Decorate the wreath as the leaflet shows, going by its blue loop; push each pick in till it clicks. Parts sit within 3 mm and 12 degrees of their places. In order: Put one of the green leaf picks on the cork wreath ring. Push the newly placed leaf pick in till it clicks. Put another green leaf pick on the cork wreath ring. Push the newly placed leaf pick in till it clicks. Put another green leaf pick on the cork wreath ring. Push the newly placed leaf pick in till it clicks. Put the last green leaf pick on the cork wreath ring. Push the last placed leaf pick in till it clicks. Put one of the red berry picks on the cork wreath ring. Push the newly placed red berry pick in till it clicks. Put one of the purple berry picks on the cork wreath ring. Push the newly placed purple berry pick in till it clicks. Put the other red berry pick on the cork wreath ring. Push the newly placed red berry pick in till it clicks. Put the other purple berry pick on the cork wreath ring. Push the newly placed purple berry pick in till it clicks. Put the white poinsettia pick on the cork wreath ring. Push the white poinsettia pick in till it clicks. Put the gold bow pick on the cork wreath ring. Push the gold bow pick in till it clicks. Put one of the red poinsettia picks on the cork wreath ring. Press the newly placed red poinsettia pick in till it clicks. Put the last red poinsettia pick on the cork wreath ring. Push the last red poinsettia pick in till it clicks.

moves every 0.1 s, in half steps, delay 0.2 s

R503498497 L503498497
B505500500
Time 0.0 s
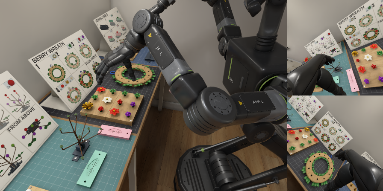C537 R511583505500600500400500496096t515488623i521606624m504606625r487607622l472604602e605543543 L478588393500600500600500504096t515512623i521394624m504394625r487393622l472396602e542573333

R502496499 B516500500
L497500499 B527500500
B531500500
B525500500
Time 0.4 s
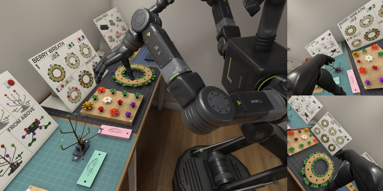C537 R506582505500600500400500496096t515488623i521606624m504606625r487607622l472604602e598543543 L474587393499600500600501504096t515512623i521394624m504394625r487393622l472396602e536573333

hold
hold
hold
hold
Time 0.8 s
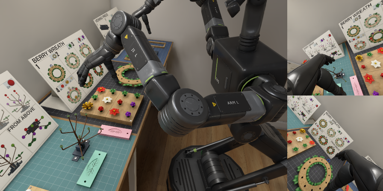C537 R497583505501600500400501496096t515488623i521606624m504606625r487607622l472604602e592544543 L465589393501600500600499504096t515512623i521394624m504394625r487393622l472396602e529573332

hold
R488506497
hold
hold
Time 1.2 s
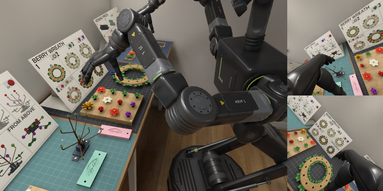C537 R498583505501600500400501496096t515488623i521606624m504606625r487607622l472604602e592543542 L466588393500600500600500504096t515512623i521394624m504394625r487393622l472396602e529574333

hold
hold
hold
Rr500498500
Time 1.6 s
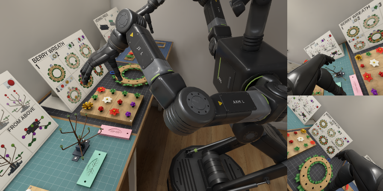C537 R499582505500600500400500496096t515488623i521606624m504606625r487607622l472604602e592543542 L466588393500600500600500504096t515512623i521394624m504394625r487393622l472396602e529573333

Ri501500500m501500500r500475500l501490505
Ri502500500m502500500r501445484l504460505
Rr502440459l507438484
Ri502500500r503461446l506447457
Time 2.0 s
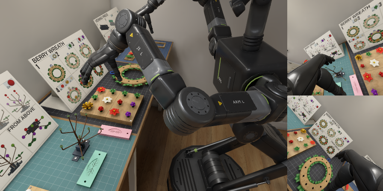C537 R498583505500600500400500496096t515488623i522605624m505606625r488579621l473591608e592543542 L466588393500600500600500504096t515512623i521394624m504394625r487393622l472396602e529573333

Rr501487461l503474456
Rr501499483l500497472
Rr500500495l500501493
Rt500503501i500494501m500497500l501501496 L504498494
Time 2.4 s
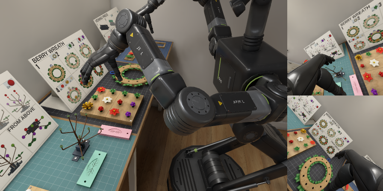C537 R498583505500600500400500496096t515488623i524605624m506606625r490540568l478538564e592543542 L466588393500600500600500504096t515512623i521394624m504394625r487393622l472396602e529573333

Rt500509501i500488501m500491500r500500499 L517498480
Rt500511501i500486501m500488500 L534498462
Rt500512500i500488500m500488500l500500499 L551498441
Rt500511500i500489500m500488500 L564498425
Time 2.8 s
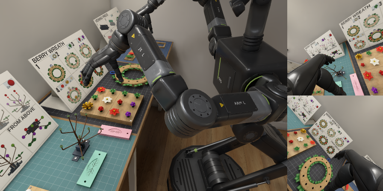C537 R498583505500600499400500496085t515496624i524594626m506598625r490540566l479539560e592543542 L469588389500600500600500504096t515512623i521394624m504394625r487393622l472396602e531574328

Rt500512500i500489500m500488500 L569498417
Rt500514500i500489500m501488500 L571498416
Rt500512500i500495500m501488500 L572498418e563506423
Rt500504500i500495500m500495500 L572498418e567508428
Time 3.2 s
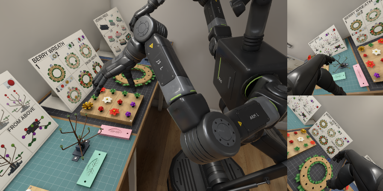C537 R499583504500600500400500496057t515510624i524580626m506583625r490540566l479539560e592543542 L483588372499600500600501504096t515512623i521394624m504394625r487393622l472396602e541578311

Rt500503500m500496500 L572496418e571512433
Rt500499500i500498500m500499500 L569498417
Rt500505499i500497499m500496499r500500499l500500499 L571498416
Rt500502500i500500499m500499500r500500501l501500500 L572498418
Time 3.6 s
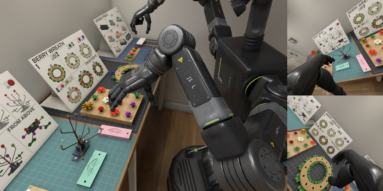C537 R499583505500600500400500496045t515516624i524576626m506576625r490540566l479539560e592543542 L498588354499600500600501504096t515512623i521394624m504394625r487393622l472396602e557580296

Rt500503500i500499500m500498500r499500500 L570498418
Rt500500501i500501500m500501500r500500501l500500501 L565498423
L552498439
Ri500501500m500501500 L536498461
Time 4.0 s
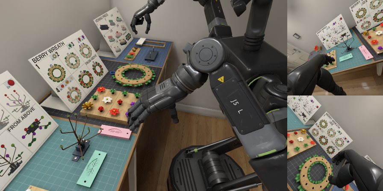C537 R499583504500600500400500496041t515519624i524575625m506575625r490540566l479539560e592543542 L513588337500600500600500504096t515512623i521394624m504394625r487393622l472396602e578584285

Rl500500499 L517498480
hold
hold
hold
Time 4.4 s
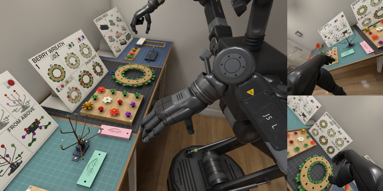C537 R499582504500600500400500496042t515518625i524575625m506576625r490540566l478539560e592543542 L518588331500600500600500504096t515512623i521394624m504394625r487393622l472396602e585584283

hold
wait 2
R500496500 L500498500
hold
hold
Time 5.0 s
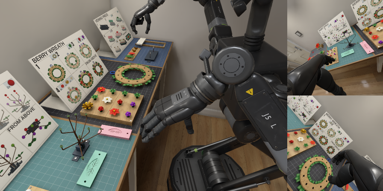C537 R499582504500600500400500496042t515518625i524575625m506576625r490540566l478539559e592543542 L518588331500600500600500504096t515512623i521394624m504394625r487393622l472396602e585584283

hold
R502500499
R500500496494500500500
R500498489486502504500
R499496481476504506500e508514508
R499494472467506505500e510516509
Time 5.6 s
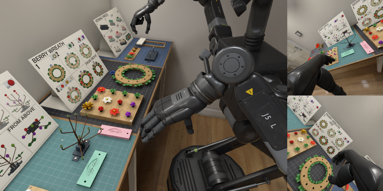C537 R499582503500600497400500496042t515518625i524575625m506576625r490540566l478539559e592544543 L518588331500600500600500504096t515512623i521394624m504394625r487393622l472396602e585584283

R498492464457508507500e511524515
R495484458447508509500e512530519
R496476454439510509500e513536521
R496466454429512506500e512544523
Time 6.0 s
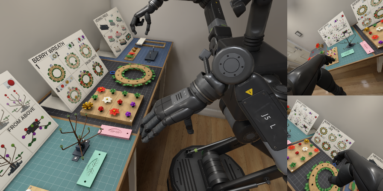C537 R498581496494595470400494502042t515518625i524575625m506576625r490540566l478539559e595549546 L518588331500600500600500504096t515512623i521394624m504394625r487393622l472396602e585584283

R497452451417514505500e513550525
R497438456410514503500e510556524
R496428465402514500500e506564524
R494420481394512497500e500568522
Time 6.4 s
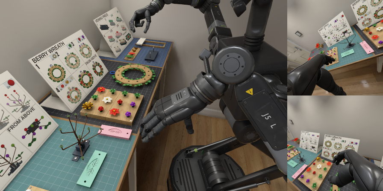C537 R496571484485564425401495515042t515518625i524575625m506576625r490540566l478539559e597559551 L518588331500600500600500504096t515512623i521394624m504394625r487393622l472396602e585584283

R494412496386512492500e497570519
R491414515381510485500e489574515
R487422531377506481500
R481440547377504476500
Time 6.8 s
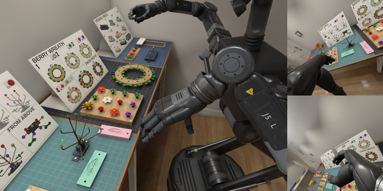C537 R495550480478491403403515521042t515518625i524575625m506576625r490540566l478539559e597574555 L518588331500600500600500504096t515512623i521394624m504394625r487393622l472396602e585584283

R475460558372500469500
R469488561372498465500
R462518555374494460500
R456550540378492454500e444568487
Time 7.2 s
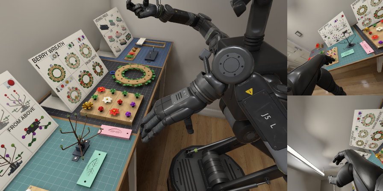C537 R490536492466422448410544493042t515518625i524575625m506576625r490540566l478539559e590590556 L518588331500600500600500504096t515512623i521394624m504394625r487393622l472396602e586583283

R456572519385490449500e443554483
R461594490394490445500e439548478
R471606462403490441500e434542472
R482620438410490436500e430538467
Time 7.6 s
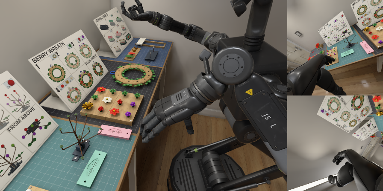C537 R479549502437425519430546445042t515518625i524575625m506576625r490540566l478539559e577603552 L518588331500600500600500504096t515512623i521394624m504394625r487393622l472396602e585584283

R492626421417490431500e427532461
R495634415419492426500e431526460
R494632418417496422500e437520459
R498622423421500421500e444516461
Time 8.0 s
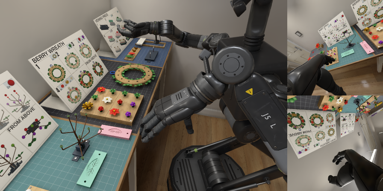C537 R475579488411488544454527415042t515518625i524575625m506576625r490540566l478539559e562611544 L518588331500600500600500504096t515512623i521394624m504394625r487393622l472396602e585584283

R508608421427504420500e449514461
R519588422438508426500e456510462
R531572424446510429500e461506464
R539558427455510434500e464504467
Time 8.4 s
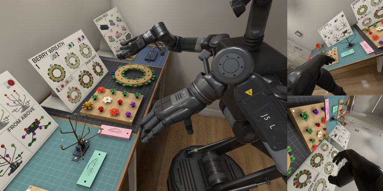C537 R476607470427560531461500408042t515518625i524575625m506576625r490540566l478539559e551614535 L518588331500600500600500504096t515512623i521394624m504394625r487393622l472396602e585584283

R541544433464508439500e467504468
R542532441472508444500e470502471
R539520453478508453500e476502473
R536514461484508461500e480500478
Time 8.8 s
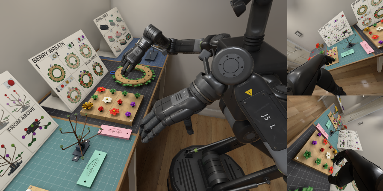C537 R485621454467594511452493412042t515518625i524575625m506576625r490540566l478539559e543615528 L518588331500600500600500504096t515512623i521394624m504394625r487393622l472396602e585584283

R529508470489506468500e484498483
R523504477492504475500e487498486
R516502487496502484500
R508500494
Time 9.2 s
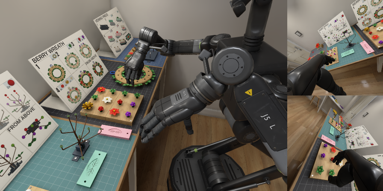C537 R493624445495600501446498416042t515518625i524575625m506576625r490540566l478539559e540614524 L518588331500600500600500504096t515512623i521394624m504394625r487393622l472396602e585584283

R504498498499500498500
hold
hold
hold
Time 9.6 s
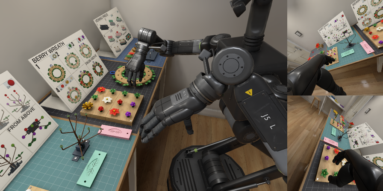C537 R495625443500600500446500416042t515518625i524575625m506576625r490540566l478539559e539615523 L518588331500600500600500504096t515512623i521394624m504394625r487393622l472396602e585584283

hold
hold
R502498504
hold
R503496503
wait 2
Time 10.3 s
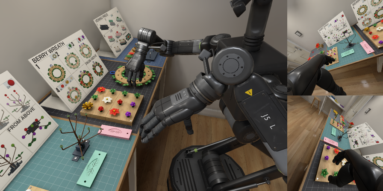C537 R495625444500600500446500416042t515518625i524575625m506576625r490540566l478539559e539615523 L518588331500600500600500504096t515512623i521394624m504394625r487393622l472396602e585584283

R503520501
R501542502
R503560501
R503564501
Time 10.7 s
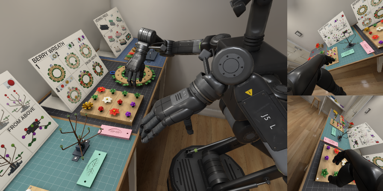C537 R495627443500600500446500416042t515518625i524575625m506576625r490540566l478539559e541617524 L518588331500600500600500504096t515512623i521394624m504394625r487393622l472396602e585584283

R503554501
R501540502
R501532502
R503530501
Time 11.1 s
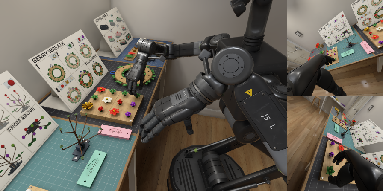C537 R495640443500600500446500416042t515518625i524575625m506576625r490540566l478539559e545622525 L518588331500600500600500504096t515512623i521394624m504394625r487393622l472396602e585584283

R503516501
hold
hold
hold
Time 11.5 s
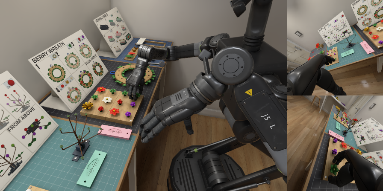C537 R495645443500600500446500416042t515518625i524575625m506576625r490540566l478539559e546624525 L518588331500600500600500504096t515512623i521394624m504394625r487393622l472396602e585584283

hold
R501498502t500507499i500496500m500495500
hold
Ri500496500m500495500
Rt500504500i500496500m500495500
Ri500496500m500495500
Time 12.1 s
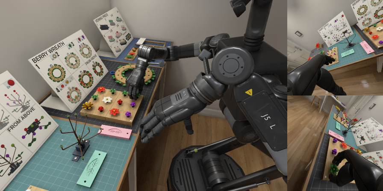C537 R495645443500600500446500416032t515525624i524572625m506571625r490540566l478539559e546624525 L518588331500600500600500504096t515512623i521394624m504394625r487393622l472396602e585584283

Rt500503500i500496500m500495500
Rt500503500i500496500m500495500
Rt500504500i500496500m500495500
Ri500496500m500495500
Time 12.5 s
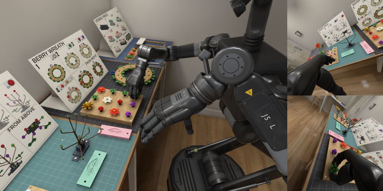C537 R495645443500600500446500416023t515528624i524567625m506565625r490540566l478539559e546624525 L518588331500600500600500504096t515512623i521394624m504394625r487393622l472396602e585584283

Rt500504500i500496500m500495500
Rt500499500i500495500m500495500
Ri500495500m500495500
Ri500495500m500495500
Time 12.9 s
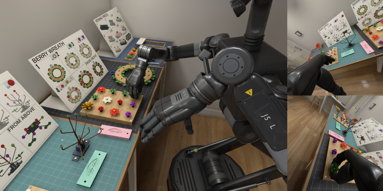C537 R495645443500600500446500416015t516531624i524562625m506559625r490540566l478539559e546624525 L518588331500600500600500504096t515512623i521394624m504394625r487393622l472396602e585584283

Ri500495500m500495500
Ri500495500m500494500
Ri500494500
Rt500504499i499499499m500499499
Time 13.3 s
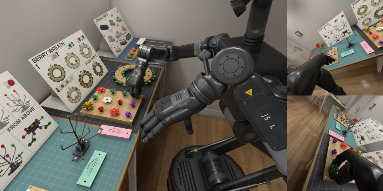C537 R495645443500600500446500416013t515528625i524557626m507554626r490540566l478539559e546624525 L518588331500600500600500504096t515512623i521394624m504394625r487393622l472396602e585584283

Rt500510498i499498499m499498498r500500498l501500499
Rt501514497i499497498m499496497r500500497l501500497
Rt501513497i499496498m499494497
R503490501i499494498m500493497r500500497
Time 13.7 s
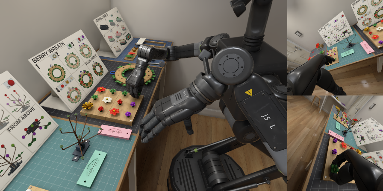C537 R495645443500600500446500416009t515531624i524556625m506553626r490540565l479539558e546624525 L518588331500600500600500504096t515512623i521394624m504394625r487393622l472396602e585584283

R503474501r500500497l501501498
R502456506t500509498m500493497l501501498
R504444516500504500500r500500497l500501498
R509442537500508500500
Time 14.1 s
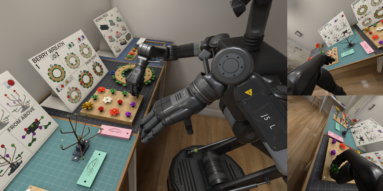C537 R495640444500600500446500416006t516532624i524554625m506553625r490540561l479540555e545622525 L518588331500600500600500504096t515512623i521394624m504394625r487393622l472396602e585584283

R515452567500514500500r500500497l500500498
R519470590500518500500
R520486598500520500500r500501498l500501498
R521494600500520500500
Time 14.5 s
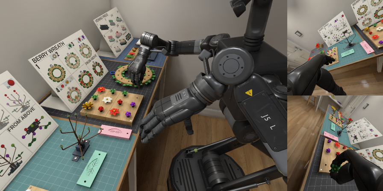C537 R497631456500600500438500422006t515532624i524554625m506552625r490540559l479540553e551616534 L518588331500600500600500504096t515512623i521394624m504394625r487393622l472396602e585584283

R520498598499520498500
R521504595500520500500r499501499l500501499
R519512590500518500500
R516520574500514500500
